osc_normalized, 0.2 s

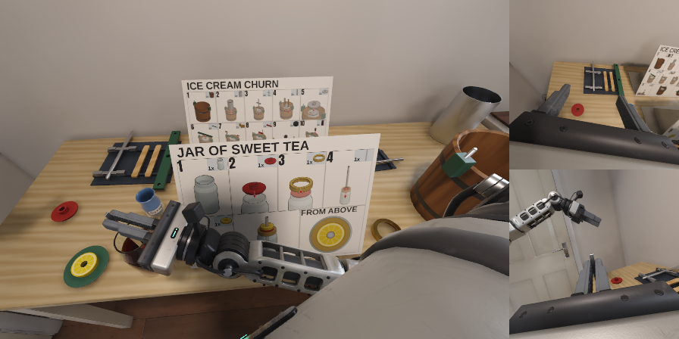R 370 91 208, 63 74 23, 76 -65 0, 7. L 578 291 331, 63 -46 -62, -59 -81 0, 85. Base. Head -29 49. Camera 108 -38 537, 57 -32 -76, -48 -88 0

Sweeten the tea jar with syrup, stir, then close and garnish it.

[0.001, 0.000, 0.073, 0.012, -0.006, 0.014, 1.00, 0.000, 0.000, 0.000, 0.000, 0.000, 0.000, -0.54, 0.000, 0.000, 0.000, 0.000, 0.000]
